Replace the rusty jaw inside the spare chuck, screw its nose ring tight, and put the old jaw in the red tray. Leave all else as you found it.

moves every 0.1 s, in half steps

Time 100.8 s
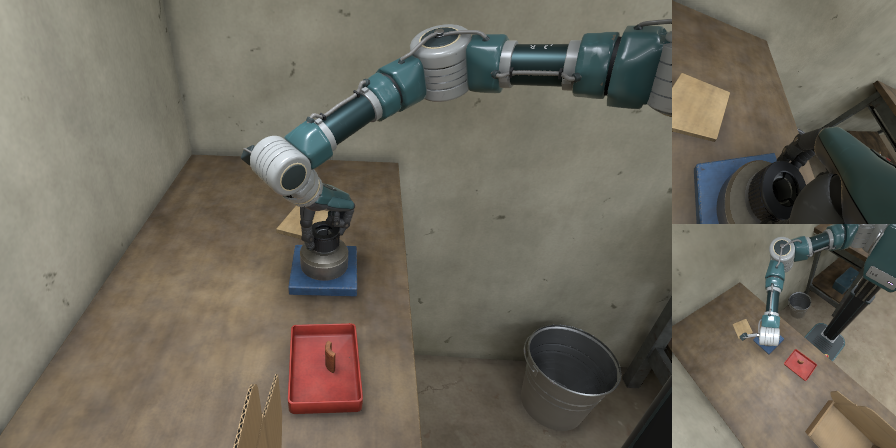C536 R493633425500600500564500576056t515510625i524582625m506582626r490543556l478542551e543558444

R504496499500398500500t500496500i500504500m500504500
R504496499500394500500
R502498498500392500500t500498500r500500503l500499504
R502500498500392500500r500499503l500499503
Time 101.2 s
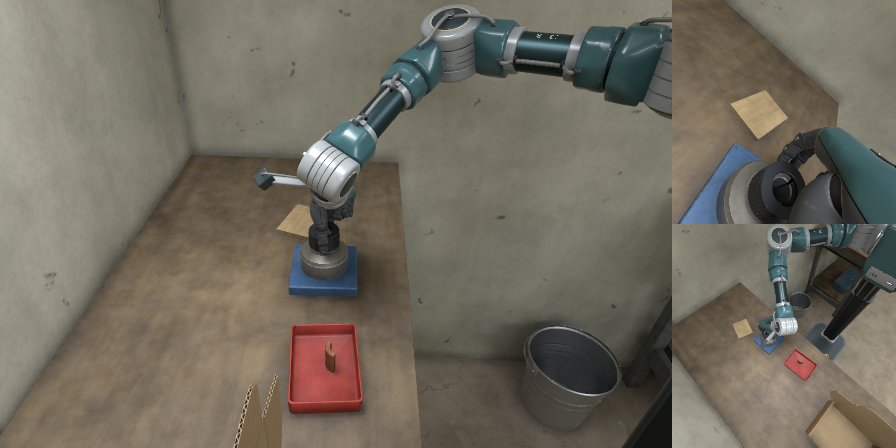C536 R493632425500600500495500600063t515507625i524585625m506585626r490543556l478541551e549552453

R504500497500392500500t500501500r500498507l501498506
R504498499500394500500r500499503l500499503e559478559
R502498500498394500500
R502498498498392500500r500500502l500500502e573484559
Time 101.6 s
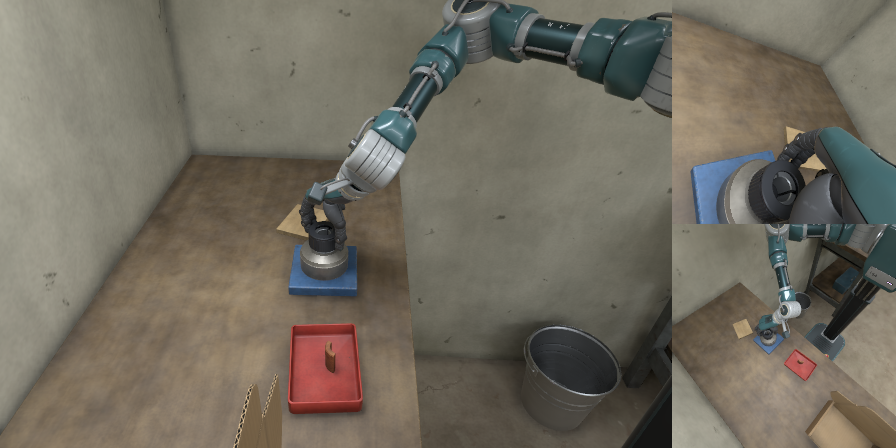C536 R493632425500600500426500568063t515508625i524586625m506585626r490541561l478540556e561548465

R502500498498392500500r500500503
R502498500498394502500
R500500500498406502500r500500502l501500502
R500498500498420500500r500500502e522472510
